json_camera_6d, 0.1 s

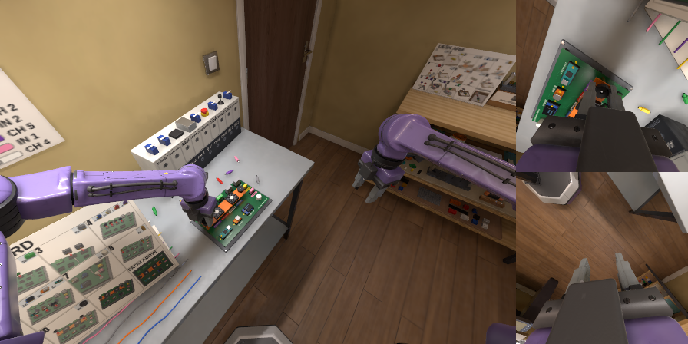R 314 55 590, 0 68 74, -30 -70 64, 49. L -177 164 681, 0 67 74, -97 -18 16, 24. Base. Camera 1543, 0 -68 -74
{"right": {"position": [0.314, 0.055, 0.590], "rotation": [-0.953, 0.222, -0.209, -0.304, -0.702, 0.644], "gripper": 0.049}, "left": {"position": [-0.177, 0.164, 0.681], "rotation": [-0.242, 0.719, -0.652, -0.970, -0.180, 0.162], "gripper": 0.024}, "base": [0.000, 0.000, 0.000]}

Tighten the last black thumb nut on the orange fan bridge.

{"right": {"position": [0.313, 0.055, 0.590], "rotation": [-0.953, 0.222, -0.208, -0.304, -0.702, 0.643], "gripper": 0.049}, "left": {"position": [-0.177, 0.164, 0.680], "rotation": [-0.300, 0.706, -0.642, -0.954, -0.223, 0.201], "gripper": 0.000}, "base": [0.000, 0.000, 0.000]}
